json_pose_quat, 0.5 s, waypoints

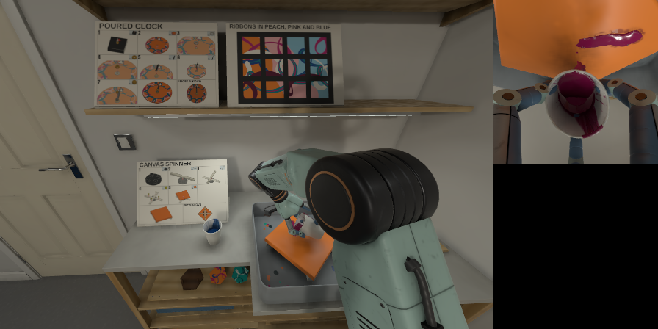R 404 -158 139, -34 -57 -75, 55 -77 34, 59, tips 0 -37 146, 33 19 146, -33 20 146. Base. Camera 69 181 613, 84 -28 -47, -32 -95 0
{"arm": {"position": [0.404, -0.158, 0.139], "rotation": [0.250, 0.906, 0.233, -0.250], "gripper": 0.059, "thumb": [0.000, -0.037, 0.146], "index": [0.033, 0.019, 0.146], "middle": [-0.033, 0.020, 0.146]}, "base": [0.000, 0.000, 0.000]}

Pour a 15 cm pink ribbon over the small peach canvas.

{"arm": {"position": [0.368, -0.145, 0.140], "rotation": [0.253, 0.904, 0.234, -0.255], "gripper": 0.044, "thumb": [0.000, -0.030, 0.144], "index": [0.024, 0.014, 0.144], "middle": [-0.021, 0.013, 0.142]}}
